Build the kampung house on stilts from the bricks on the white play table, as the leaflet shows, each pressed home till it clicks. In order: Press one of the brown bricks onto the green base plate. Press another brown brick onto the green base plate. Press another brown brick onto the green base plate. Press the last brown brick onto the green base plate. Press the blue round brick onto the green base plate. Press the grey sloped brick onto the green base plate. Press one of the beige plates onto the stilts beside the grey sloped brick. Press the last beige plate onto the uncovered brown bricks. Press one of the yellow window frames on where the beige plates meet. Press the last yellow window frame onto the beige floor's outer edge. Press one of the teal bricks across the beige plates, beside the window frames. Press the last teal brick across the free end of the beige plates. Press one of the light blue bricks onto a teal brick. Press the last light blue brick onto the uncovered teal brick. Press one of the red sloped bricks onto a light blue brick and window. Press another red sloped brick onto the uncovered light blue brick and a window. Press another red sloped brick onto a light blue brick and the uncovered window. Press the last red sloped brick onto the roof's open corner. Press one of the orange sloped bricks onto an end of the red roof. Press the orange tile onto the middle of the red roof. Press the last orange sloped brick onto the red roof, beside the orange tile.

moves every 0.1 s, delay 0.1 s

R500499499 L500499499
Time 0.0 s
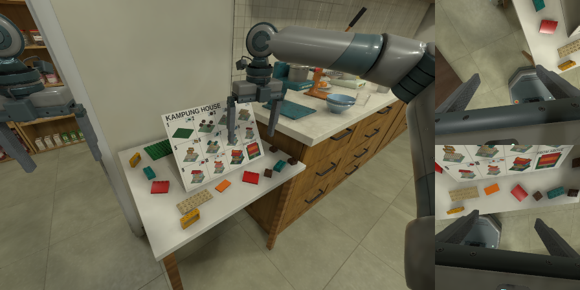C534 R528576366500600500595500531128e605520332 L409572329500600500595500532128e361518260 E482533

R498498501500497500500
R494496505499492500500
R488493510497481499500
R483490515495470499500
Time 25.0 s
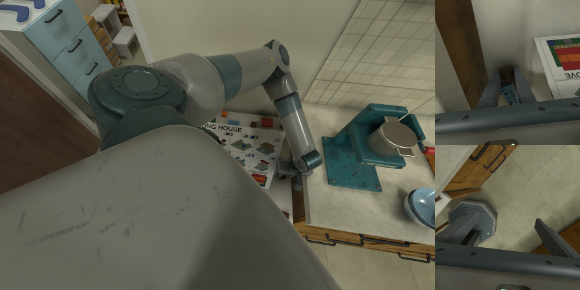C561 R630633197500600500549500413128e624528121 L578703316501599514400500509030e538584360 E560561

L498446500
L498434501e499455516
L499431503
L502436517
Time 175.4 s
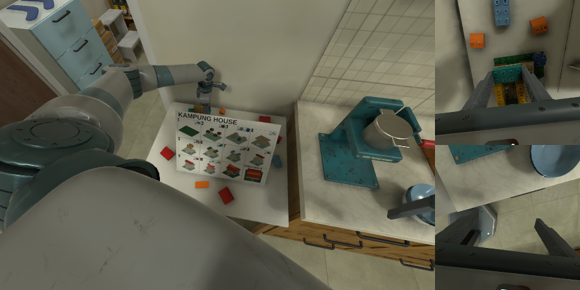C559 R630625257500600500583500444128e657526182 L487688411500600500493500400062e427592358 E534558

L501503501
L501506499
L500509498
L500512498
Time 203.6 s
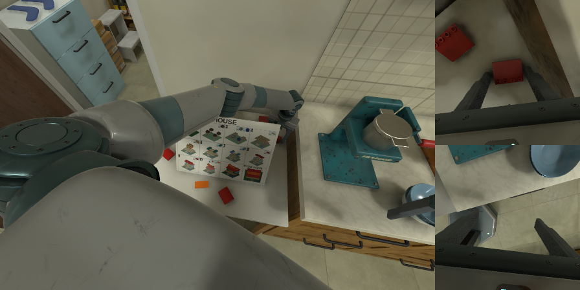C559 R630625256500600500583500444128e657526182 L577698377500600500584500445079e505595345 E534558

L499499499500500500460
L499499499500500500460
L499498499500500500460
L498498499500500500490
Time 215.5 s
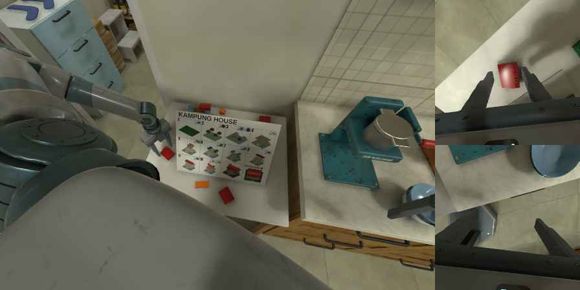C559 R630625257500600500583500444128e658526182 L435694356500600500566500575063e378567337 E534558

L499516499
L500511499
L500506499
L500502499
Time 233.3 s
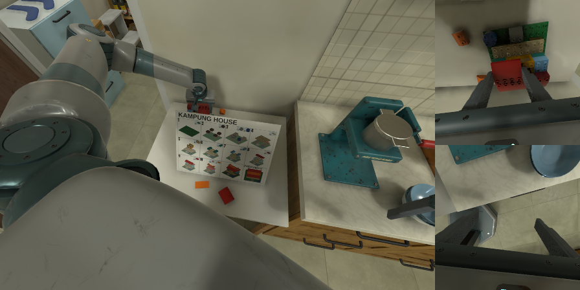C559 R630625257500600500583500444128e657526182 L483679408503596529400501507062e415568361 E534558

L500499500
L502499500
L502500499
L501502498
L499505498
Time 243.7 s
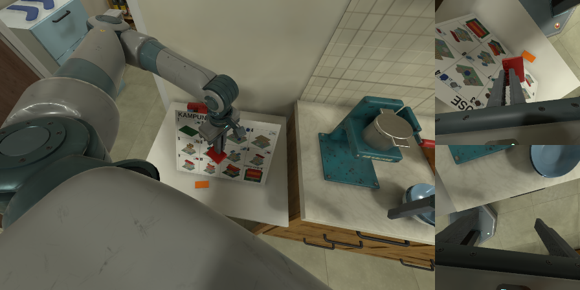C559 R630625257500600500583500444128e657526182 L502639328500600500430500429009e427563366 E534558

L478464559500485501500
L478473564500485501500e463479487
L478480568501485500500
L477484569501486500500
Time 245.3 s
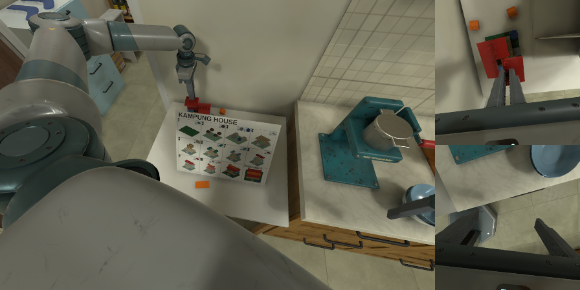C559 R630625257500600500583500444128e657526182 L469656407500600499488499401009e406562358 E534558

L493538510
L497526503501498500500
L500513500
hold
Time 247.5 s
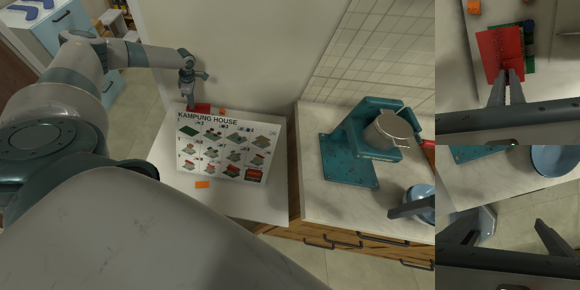C559 R630625256500600500583500444128e657526182 L468675411499600500493500400009e411570359 E534558

L501502500
L501500500
hold
hold
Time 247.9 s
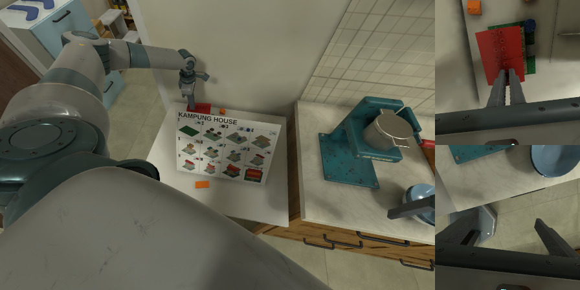C559 R630625257500600500583500444128e657526182 L468676411499600500493500400009e412570360 E534558

L500502499
L499504499
L499505499
L499506498
L499504498
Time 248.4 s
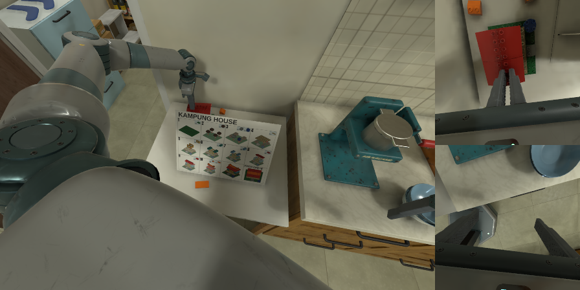C559 R630625257500600500583500444128e657526182 L468676412499600500493500400009e412571360 E534558

L499502498
hold
hold
hold
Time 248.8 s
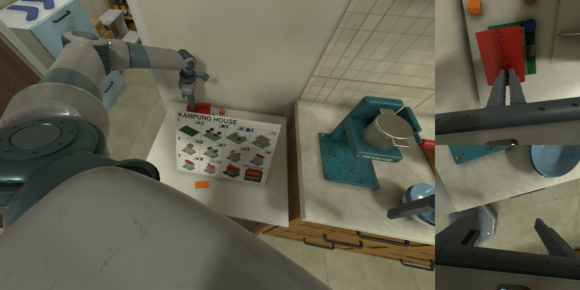C559 R630625257500600500583500444128e657526182 L468676412499600500493500400009e412571360 E534558

L499499499500500500500
hold
hold
hold
L500499499500500500510
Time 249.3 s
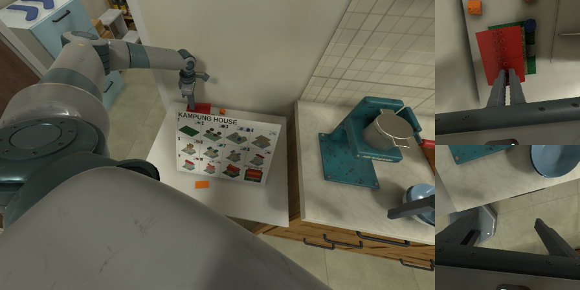C559 R630625257500600500583500444128e657526182 L468676411499600500493500400009e412571359 E534558

L500499499500500500507
hold
L499496499
L499493498
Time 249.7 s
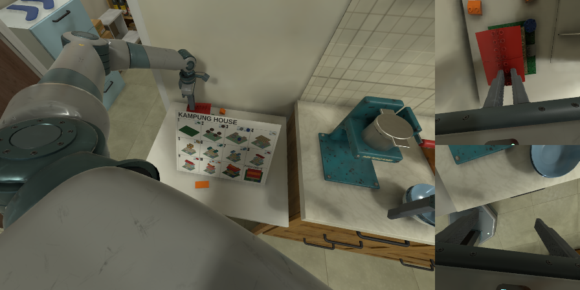C559 R630625256500600500583500444128e657526182 L468676411499600500493500400016e412571359 E534558

L498492495
L498495492
L496499484
L496501477
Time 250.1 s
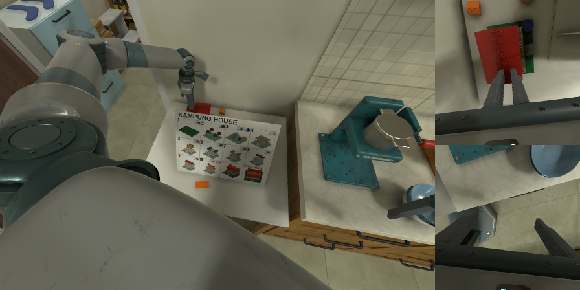C559 R630625256500600500583500444128e657526182 L467674410499600501493500400016e410570359 E534558

L496504478
L497507487
L499511495
L500513499
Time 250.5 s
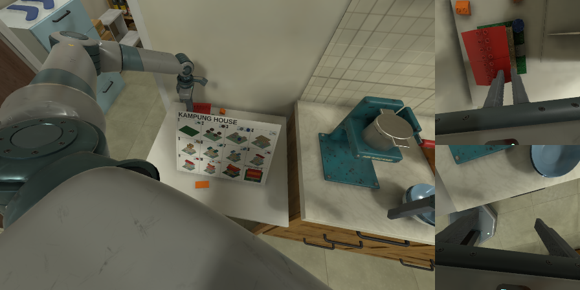C559 R630625257500600500583500444128e658526182 L466677404499600501493500400016e407570357 E534558

L500513499
L500516499
L500515499
L500514499
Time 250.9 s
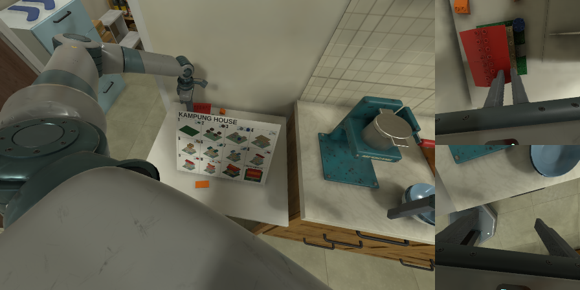C558 R630625257500600500583500444128e657526184 L466678405499600502493502400015e407571358 E534558

L499508499
L499501499
L499499499
hold
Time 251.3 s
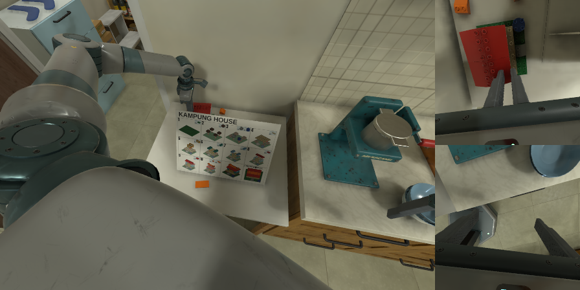C559 R631625257500600500583500444128e657526183 L466677404499600501493501400015e407571357 E534558

hold
hold
hold
hold
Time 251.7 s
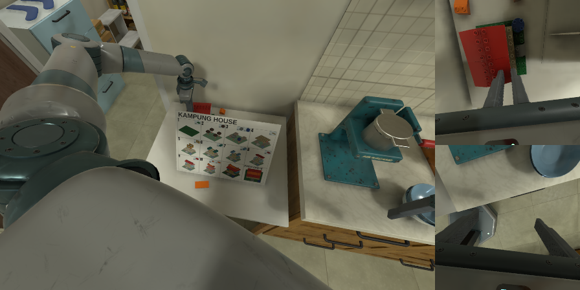C559 R630625257500600500583500444128e657526182 L466677404499600501493501400016e407571357 E534558

L500499499
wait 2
L500496499
L500489499
L505481497
L516474493500498500500
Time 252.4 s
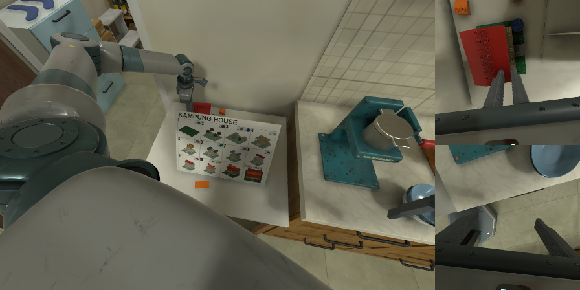C559 R630625257500600500583500444128e657526182 L466676404499600500493500400016e406570357 E534558

L531474487500497499500e512491508
L548482481500496499500
L559496477500495500511
L563512475499495500500
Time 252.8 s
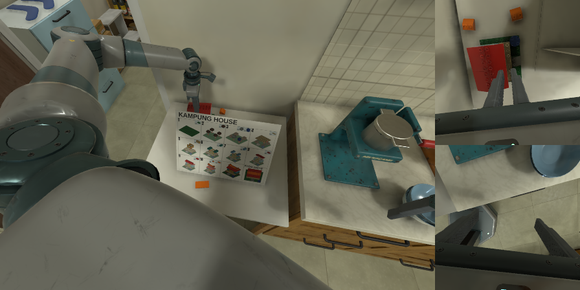C559 R630625257500600500583500444128e658526182 L478668400500600501497501400016e409567359 E534558

L562524476499494500520
L556535477500494499500
L548540479500495499511e547527506
L536541484501496499500
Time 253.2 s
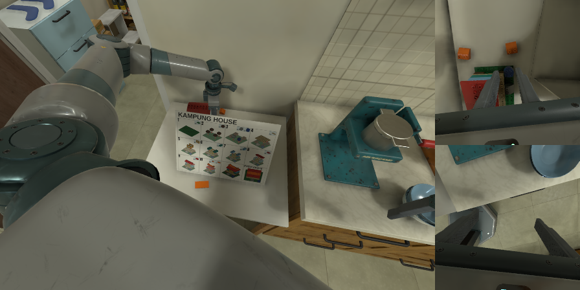C559 R630625256500600500583500444128e657526182 L499677391500600500504500400048e424574363 E534558

L524537490500497500500
L513529495
L505519497
hold
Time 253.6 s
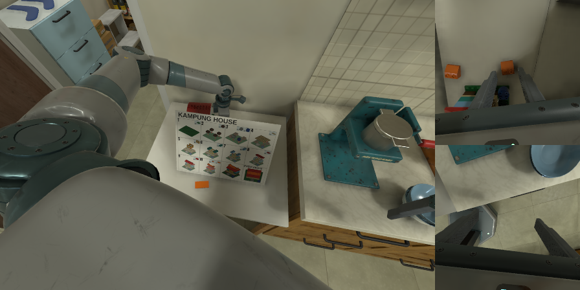C559 R630625256500600500583500444128e657526182 L507690388499600499507500400048e436583363 E534558

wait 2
L499499500
hold
L499502500
L500507499
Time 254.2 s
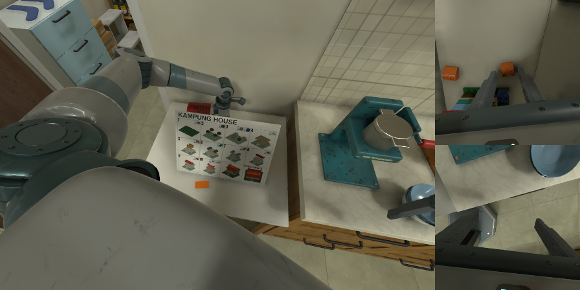C559 R630625256500600500583500444128e657526182 L507691388500600500507500400048e436584363 E534558

L500513499
L500516499
L499515499
L499512499
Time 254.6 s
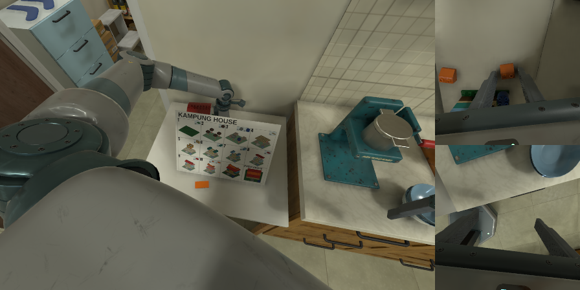C559 R630625256500600500583500444128e657526182 L508695388500600500507500400048e438586362 E534558

L499507500
hold
hold
hold
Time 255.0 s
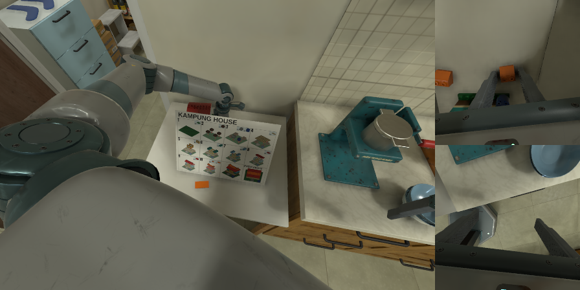C559 R630625256500600500583500444128e657526182 L507699388500600500507500400048e439588362 E534558

L499499499501500500460
L499499499500500500460
L499499499500500500490
L499499499500500499490
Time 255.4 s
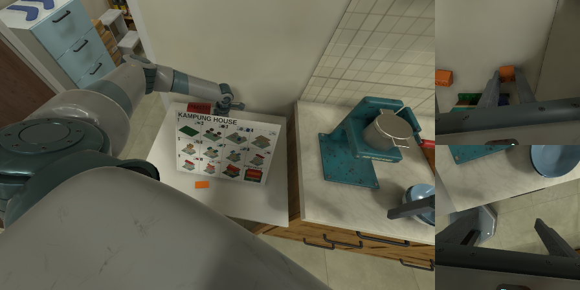C559 R630625256500600500583500444128e657526182 L507699388500600500507500400031e439588362 E534558

L500499499500500499490
hold
L500499499500500500500
hold
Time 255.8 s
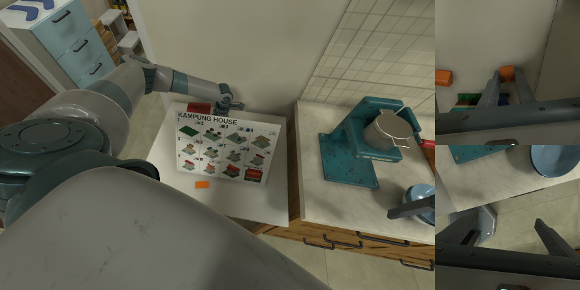C559 R630625256500600500583500444128e657526182 L508699388500600500507500400031e438588362 E534558

hold
L499499500
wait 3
L499492499
L497482500
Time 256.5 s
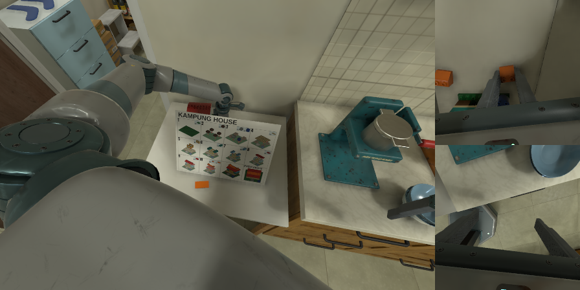C559 R630625256500600500583500444128e657526182 L508699388500600500507500400031e438588362 E534558

L490466505500501500500e487479506
L480454510500502500500
L470446516500503500500
L462445519499504500500
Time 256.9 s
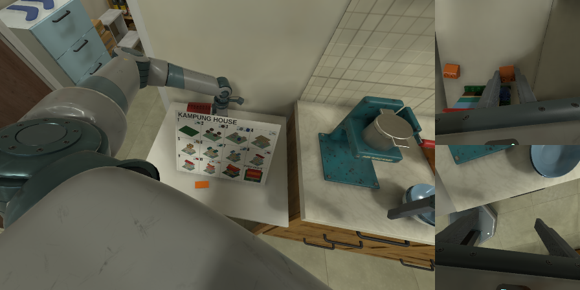C559 R630625256500600500583500444128e657526182 L505689390500600501506500400031e433582363 E534558

L457448524499505500500
L453453526499505500500
L449463528500505501500e468476494
L446473530500504501500e470481492
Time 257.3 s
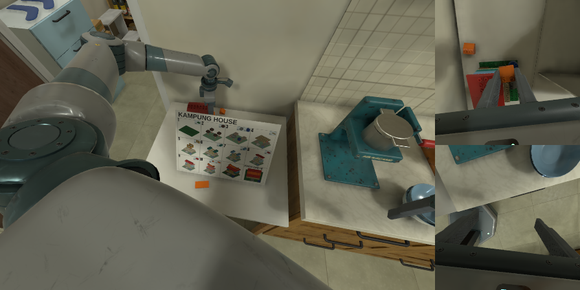C559 R630625256500600500583500444128e657526182 L491671397501600500501500400031e420571362 E534558

L444488531500504501500e476489492
L445502530500503500500e482497493
L454515525501503500500
L465522519501502500500
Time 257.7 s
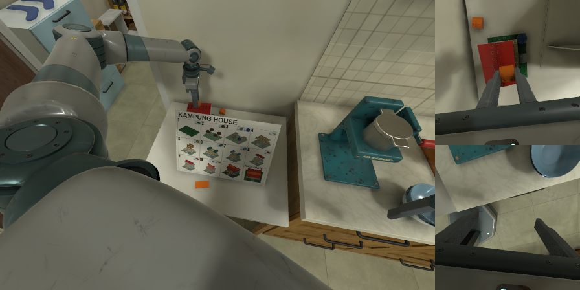C559 R630625257500600500583500444128e657526182 L472665408500600499496499400031e410566359 E534558

L480523510
L491518505
L498510500
hold
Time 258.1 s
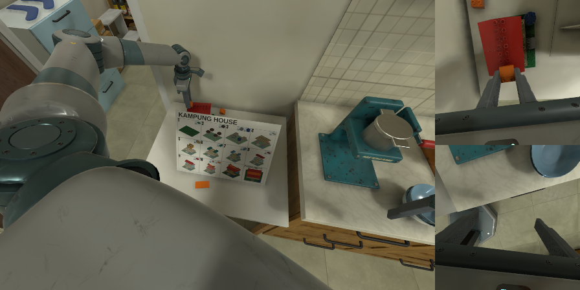C559 R630625257500600500583500444128e658526182 L463673413500600500494500400031e409569358 E534558

hold
hold
hold
hold
hold
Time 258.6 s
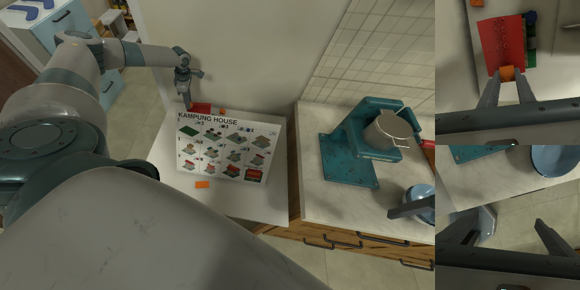C559 R630625257500600500583500444128e657526182 L463674413500600500494500400031e409570358 E534558

hold
L501500500500501500500
L502501502
hold
L501501501
L500502499
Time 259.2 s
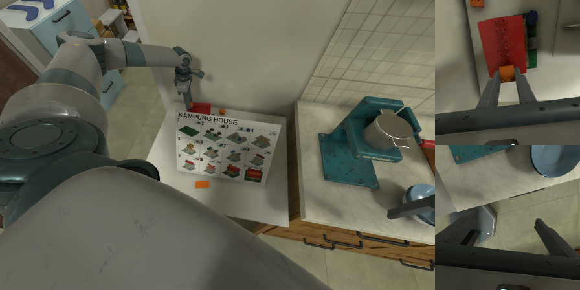C559 R630625257500600500583500444128e657526182 L463675414500600500493500400031e410570359 E534558

L499503499
hold
L498500499
L499500500
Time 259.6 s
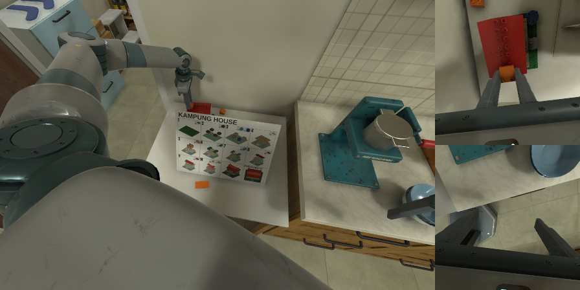C559 R630625257500600500583500444128e657526182 L463675414500600500493500400031e410571359 E534558

L500500501
L501500500
L502500499
L501500497
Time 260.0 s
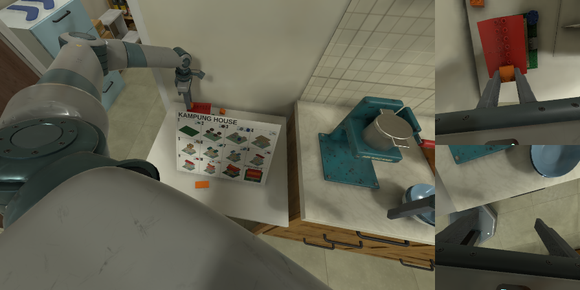C559 R630625257500600500583500444128e657526182 L464675414500600500493500400031e411571359 E534558

L500500496
L499503497
L499506499
L499509500
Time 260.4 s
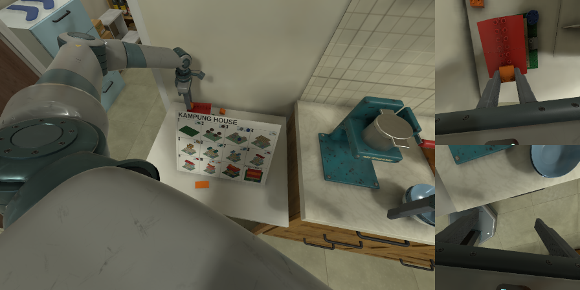C559 R630625257500600500583500444128e657526182 L464676414500600500493500400031e410571359 E534558

L499511500
hold
hold
L499505499
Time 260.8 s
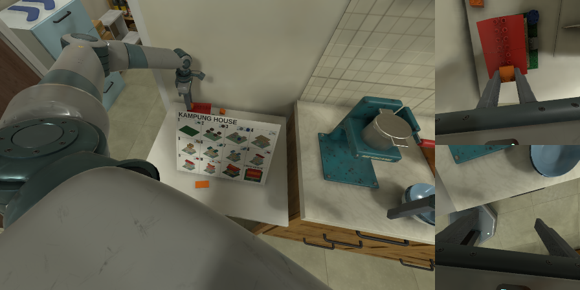C558 R630625257500600500583500444128e657526184 L464676415500600500493500400031e411572360 E534558

L499501499
L499500499
hold
hold
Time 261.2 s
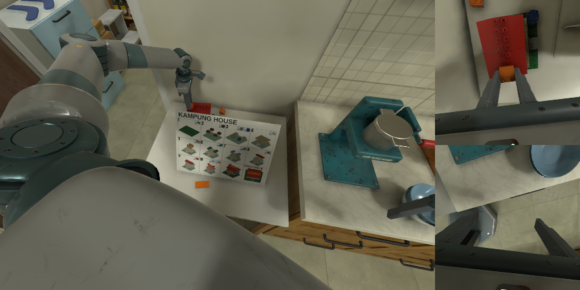C559 R630625257500600500583500444128e657526182 L464676414500600500493500400031e410571359 E534558

hold
hold
L499500499500500500510
L499500499500500500508
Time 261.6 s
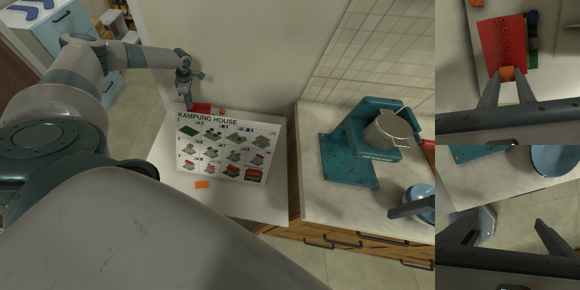C559 R630625257500600500583500444128e657526182 L464676414500600500493500400031e410571359 E534558

hold
hold
L500497499
L500489499
L499481498
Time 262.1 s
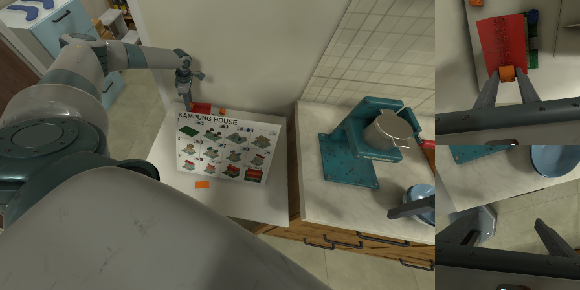C559 R630625256500600500583500444128e657526182 L463676414500600500493500400039e410571358 E534558

L494473493
L487472483
L473482468500499500500e464483484
L463496454500499500503
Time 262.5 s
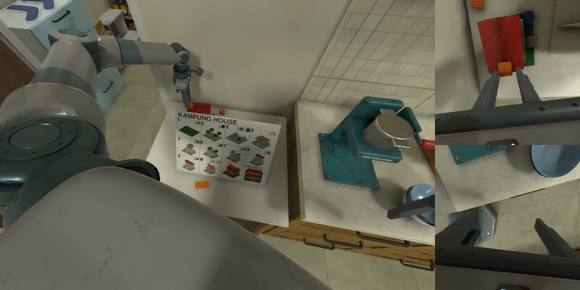C559 R630625256500600500583500444128e657526182 L462669412500600500493500400039e405568357 E534558

L455510445500498500500
L453516441
L456517438499498499500
L460515435499498500503
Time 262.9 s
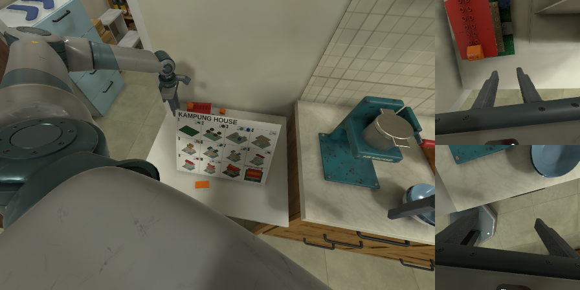C559 R630624257500600500583500444128e658526182 L448670395500600501495501400042e389563347 E534558

L466511431499498500500
L472507428499498500503
L478504425499498500500
L484502424499497500500
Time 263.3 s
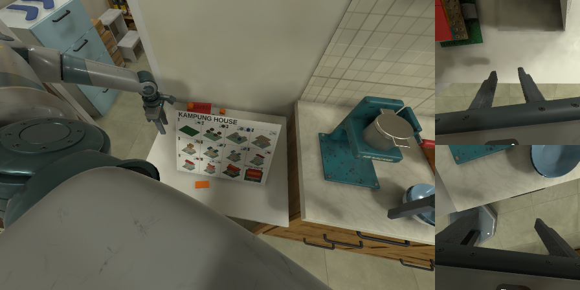C559 R630624257500600500583500444128e658526182 L435675372500600501497501400048e375558335 E534558

L492501425
L502503428499498500500
L520505435500498499500
L536509443499498499500
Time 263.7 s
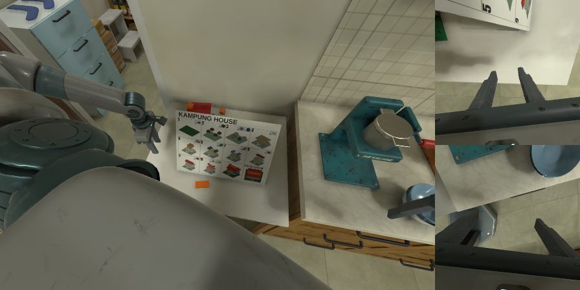C559 R631625257500600500583500444128e658526183 L432676347500600501500501400048e369554328 E534558

L552512454499498500500e533534534
L561514462499498500500
L568514468500498500500
L569514469500498500500
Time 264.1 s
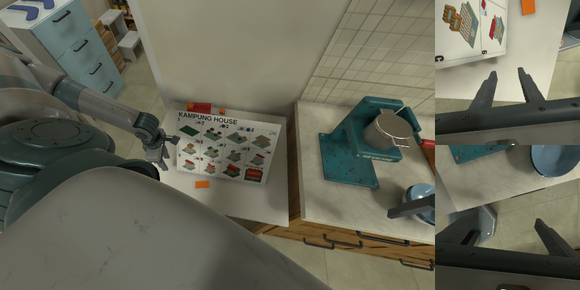C559 R631625257500600500583500444128e658526183 L447680329500600500503500400048e378564337 E534558

L569516469500498500500
L566518470500498500500
L556523474e564549518
L544526480e553540510
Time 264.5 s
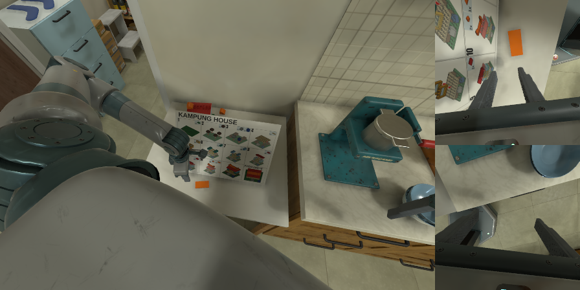C559 R630625257500600500583500444128e657526182 L474686317500600500506500400048e405589350 E534558

L527525488500499499500e534527504
L513520493
L503512497
hold
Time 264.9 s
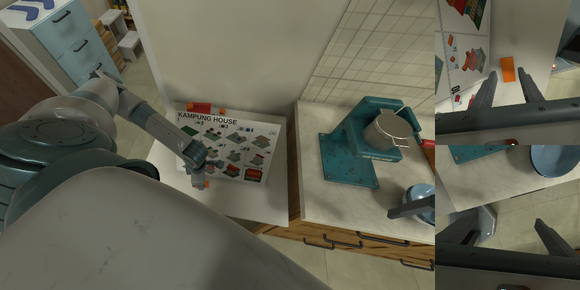C559 R630625257500600500583500444128e657526182 L483694313500600500507500400048e414595351 E534558

hold
hold
hold
hold
L500502499
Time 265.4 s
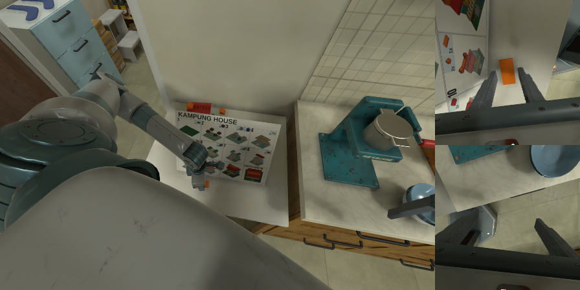C559 R630625257500600500583500444128e657526182 L483695313500600500507500400048e414596351 E534558

L500505499500501500500
L500507499
L500507500
L499506500
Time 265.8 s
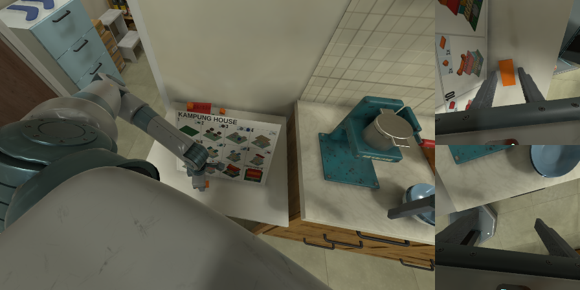C559 R630625257500600500583500444128e657526182 L483697313500600500506500400048e415597351 E534558

L499505500
hold
hold
hold
